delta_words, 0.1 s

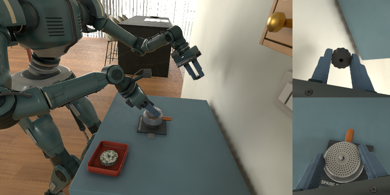R 48 354 592, 69 69 21, 30 -1 -95, 59. L 246 274 762, 59 76 -27, -50 60 63, 31. Base. Camera 431, 3 46 89, 100 -6 0

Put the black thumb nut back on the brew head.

R right 0 tipaway 0 close 6 L close 5 B500500500
